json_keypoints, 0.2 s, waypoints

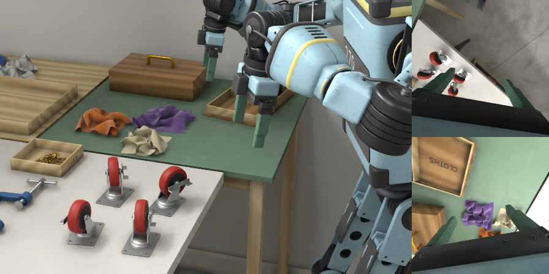R 427 -333 1038, 14 2 -99, -5 100 1, 110. L 373 312 1154, 14 3 -99, -24 97 -1, 110. Base. Camera 509 1554 1748, -4 -90 -44, -100 4 1
{"right": {"points": [409.6, -334.7, 1156.4, 429.7, -397.6, 1037.0, 423.8, -268.0, 1038.2]}, "left": {"points": [355.9, 309.0, 1273.0, 357.3, 375.5, 1153.8, 388.4, 249.3, 1154.7]}, "base": [0.0, 0.0, 0.000]}

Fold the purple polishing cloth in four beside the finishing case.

{"right": {"points": [423.5, -316.6, 1157.2, 446.3, -378.6, 1037.9, 434.9, -249.4, 1039.0]}, "left": {"points": [355.9, 308.6, 1273.1, 357.4, 375.1, 1153.9, 388.5, 248.9, 1154.8]}, "base": [0.0, -0.9, -0.037]}
